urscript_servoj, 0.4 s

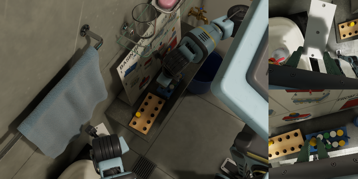R joints 108 16 -83 94 68 -91 76, 538 -26 64, 21 0 -98, 0 -100 0, 19. L joints 122 66 -82 107 92 -91 16, 506 355 174, 15 -7 -99, -42 -91 0, 57. Torso joints 379. Base. Camera 276 448 1101, 30 -33 -90, -82 -58 -6
servoj([1.8862, 0.2850, -1.4546, 1.6335, 1.1810, -1.5891, 1.3251]) # right
rq_move(211) # right
servoj([2.1365, 1.1599, -1.4330, 1.8715, 1.6036, -1.5933, 0.2779]) # left
rq_move(122) # left
set_torso([0.379])
set_base([0.000, 0.000, 0.0000])

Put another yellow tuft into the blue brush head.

servoj([1.8715, 0.2838, -1.4619, 1.6252, 1.1666, -1.5761, 1.3194]) # right
rq_move(223) # right
rq_move(145) # left
set_base([0.000, 0.000, -0.0001])
